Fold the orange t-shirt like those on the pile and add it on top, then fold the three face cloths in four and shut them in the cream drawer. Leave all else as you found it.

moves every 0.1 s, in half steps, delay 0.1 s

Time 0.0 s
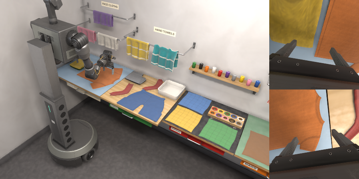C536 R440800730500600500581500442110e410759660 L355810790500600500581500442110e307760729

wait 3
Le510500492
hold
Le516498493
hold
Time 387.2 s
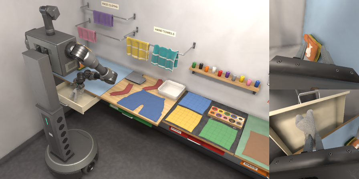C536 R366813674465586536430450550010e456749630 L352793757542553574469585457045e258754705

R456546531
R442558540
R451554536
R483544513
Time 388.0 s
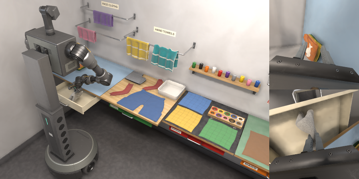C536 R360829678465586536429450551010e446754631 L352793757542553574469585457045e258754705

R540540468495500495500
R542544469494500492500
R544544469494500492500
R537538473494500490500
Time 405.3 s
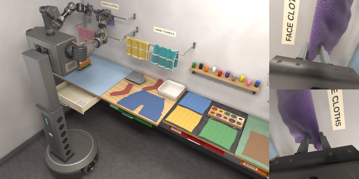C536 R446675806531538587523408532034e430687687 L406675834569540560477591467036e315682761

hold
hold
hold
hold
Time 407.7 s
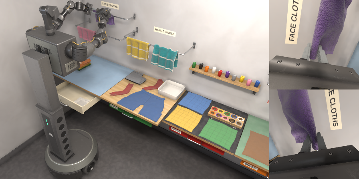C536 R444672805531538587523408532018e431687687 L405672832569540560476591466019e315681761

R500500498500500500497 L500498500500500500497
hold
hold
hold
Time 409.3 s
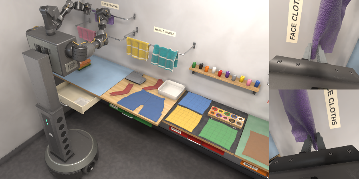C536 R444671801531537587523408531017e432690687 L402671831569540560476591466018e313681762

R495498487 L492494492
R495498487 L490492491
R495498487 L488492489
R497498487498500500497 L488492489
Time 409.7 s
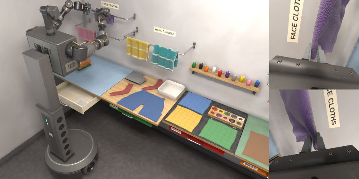C536 R444670800531537588522408531016e433691686 L401671830569540560477591466017e312682762

R498498489 L491494494500500500497
R500498492 L497500497
R501500496500500500497 L500502500500500502497
L500502498
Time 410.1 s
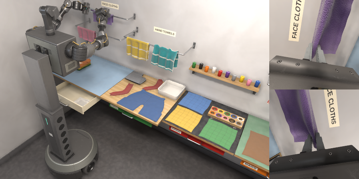C536 R443670798531538587522408532010e433693686 L399669829569540560477591466012e310682762

R500498498500500500497
hold
hold
hold
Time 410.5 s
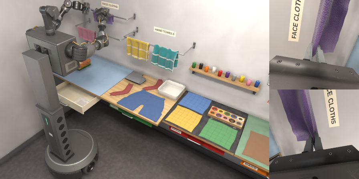C536 R443670797531538587522408532007e433693686 L399669828569540560476591466012e310681762

hold
R500500500
hold
hold
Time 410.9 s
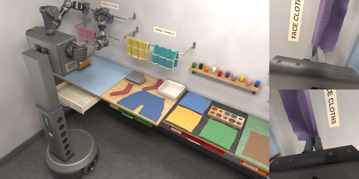C536 R443670798531538587522408532007e433693686 L399670828569540560476591466012e310681762

hold
hold
hold
hold
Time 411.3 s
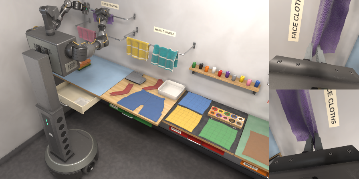C536 R443670798531538587522408532007e433693686 L399670828569540560476591466012e310681762

hold
hold
hold
hold
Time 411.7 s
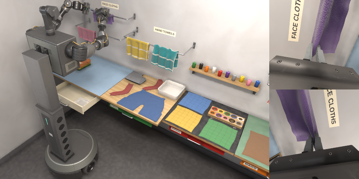C536 R443670797531538587522408532007e433693686 L399670828569540560476591466012e310681762

hold
hold
hold
hold
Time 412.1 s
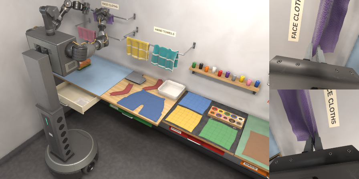C536 R443670798531538587522408532007e433693686 L399670828569540560476591466012e310681762

hold
hold
hold
hold
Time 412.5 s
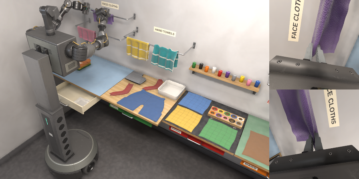C536 R443670798531538587522408532007e433693686 L399670828569540560476591466012e310681762

hold
L500498500500500500494
R497498495 L497496497502500498494
R484486478504502499500 L484486478505500497494
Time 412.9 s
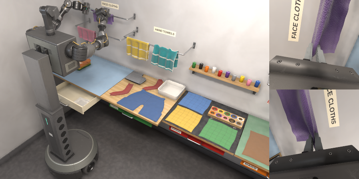C536 R443670797531538587522408532007e433693686 L399669828569540560476591466009e310681762

R469476456507502495500 L469476458507500495500
R459468444510500494500 L457466447510500494500
R456466439510500492500 L456464443510500492500
R458466441510500492500 L456466443510498492500
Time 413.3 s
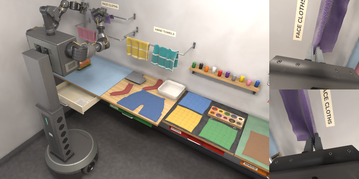C536 R437665789532532589520406527007e435698684 L393665820570534562480594471007e305685762

R462472442508502494500 L459472444510498494500e456506502
R469496436505502495500 L467494439510500494500e449516501
R477520429503502497500 L475520431510500492500e448534496
R480536424503502497500 L478536423512500491500
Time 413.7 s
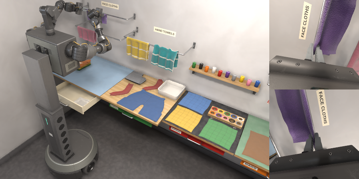C536 R430662776534526590516404522007e439702681 L386661808571526565485596478007e296687762

R483538422 L479538421512500491500
R483538422502502498500 L479536421512500491500
R484540425 L480540426510498492500
R491562439495502503500e535530463 L489562440502498498500
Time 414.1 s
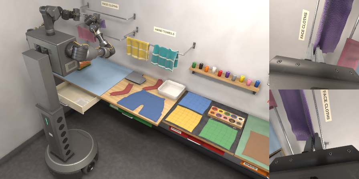C536 R426670761536524590514403520007e447710675 L382669792572516567491599486007e288697760

R500588455490502506500e523546460 L498588456495498505500
R508604465486502509500e514556458 L506602466490500508500
R509606467486502509500e508562457 L507606469490500508500
R508602467486502509500e506558454 L505602468490500508500
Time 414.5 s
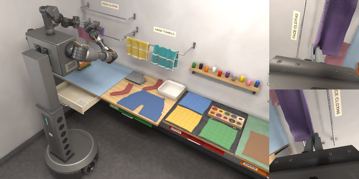C536 R426687751535531588519405526007e453718667 L382686783571520567489598483007e285706757

R506602464486502509500e505556452 L501604467490498508500
R506602464486502509500e505554450 L502602466490498510500
R506602464485502511500e504554448 L504604466488498509500
R508602465486502509500e502552445 L506602466488498509500
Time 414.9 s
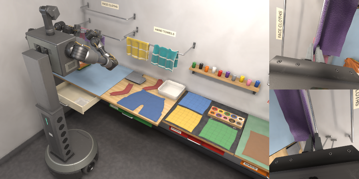C536 R427708745534542584525410535007e454730657 L383707776570529566483596476007e283719751

R506602464486500509500e501550443 L505604468490498508500
R506604464486502509500e499550440 L504604466490500508500
R506602466488502509500e497546442 L501604467490500510500
R504598474488502508500e500536447 L501598476488498509500
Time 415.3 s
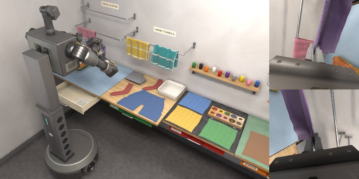C536 R428729738531552580531415543007e455740646 L384728769568538563478592468006e282737739

R506600481488500508500e504526454 L502600484487498511500
R507596489490500506500e507518461 L504596491487498511500
R507598489490502506500 L504598493487498511500
R506596491493502505500 L504598493485498511500
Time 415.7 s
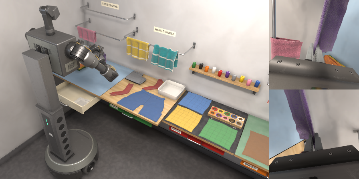C536 R429748734529559576535420549007e456745636 L385748766564549560471587460006e280749726

R505598489491502504500 L502598490485498511500
R505596489491500504500e495518468 L502596490487500511500
R505598487490500506500 L502598490487500511500
R507596489492502506500 L504596493485498511500
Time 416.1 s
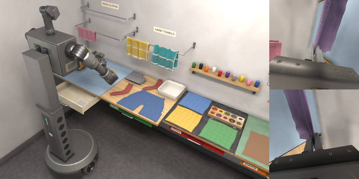C536 R430768732527564572537424554007e456749629 L386767764560559554465580451006e280753720

R507598489492502506500 L504598491485498511500
R507596489490502506500 L502598490485498511500
R505588489491500504500 L502590490487500511500
R502558492495500503500 L501560494
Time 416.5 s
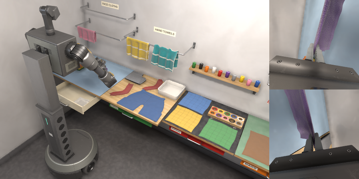C536 R431788730525569567541429558007e453753624 L387787762555568548460572443006e282756717

R503524497 L500524500497500503500
hold
hold
hold
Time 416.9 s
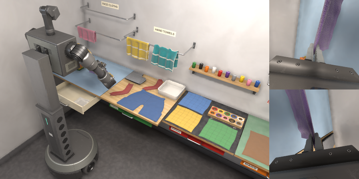C536 R431793729524570567542430558007e452754622 L387792761553571546458570442006e283756715

hold
L500500502
hold
hold
hold
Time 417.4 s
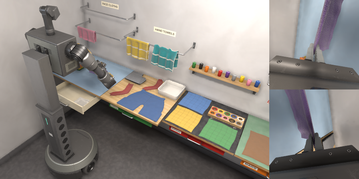C536 R431793729524570567542430558007e452754622 L387792761553571546458570442006e283756715

hold
hold
hold
R502502500 L498502502
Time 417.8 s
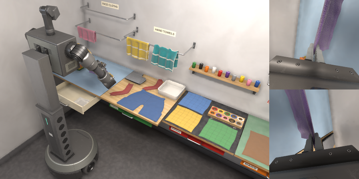C536 R431793729524570567542430558007e452754622 L387792761553571546458570442006e283757715

R500518498 L498516502
R498534498 L496534499
R497546495 L495546497
R497544493 L493546494
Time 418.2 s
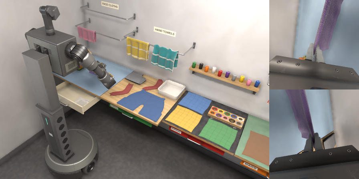C536 R431796729524570567542430558007e451754622 L387795761553571546458570442006e283757715

R487538483 L485538484
R480528471 L477530474
R475524464 L471526465
R473522463 L471522465
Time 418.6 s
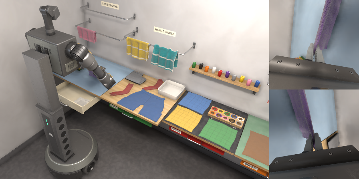C536 R429804725524570567542430558007e451755621 L384803757553571546458570442006e280758712

R473524463 L471522465
R473526463 L471526465500498502500
R472530461 L470530462
R470532458 L468532460e473508465
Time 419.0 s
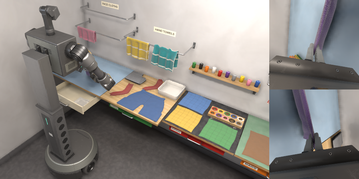C536 R423809718524570567542430558007e450756618 L379808750553571546458569441006e275759708

R470534458 L469534458500500500500
R470534458 L469534458
R470536458 L468536460
R470536458 L468536460
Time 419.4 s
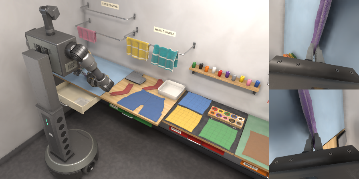C536 R417816709524570567542430558007e448758615 L373815741553571546458569441006e270760701

R472532461 L469532464
R473528463 L473528465
R475526466 L473528465
R477526466 L475526468
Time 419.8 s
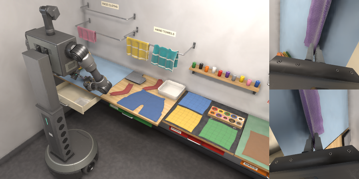C536 R411822702524570567542430558007e443761612 L367822733553571546458569441006e265761695

R475528466 L473526467
R478524468e483508492 L476524470
R484516478 L484516480
hold
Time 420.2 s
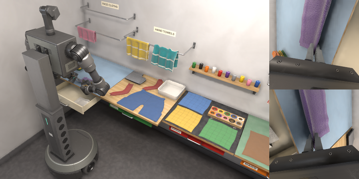C536 R406828694524570567542430558007e439763609 L362827727553571546458569441006e262761690

hold
hold
R505498503498500500509 L503496505500500500510
R507494506498500500519 L505492507500500500520
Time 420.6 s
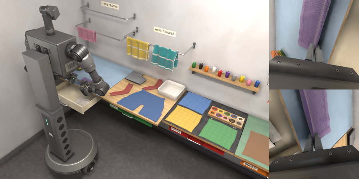C536 R406828693524570567542430558007e439763609 L361828725553571546458569441006e262761689

R508492508 L506490510
R506492508 L506490508
R502500502
R500500500 L500498500
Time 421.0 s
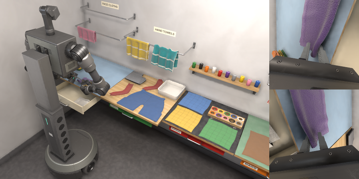C536 R407827695524571567541430559025e440763609 L362826727553571546458569441026e262761690

R492498490 L492498490
R484496478 L484496478
R476494472 L478494470
R478490472 L480490471
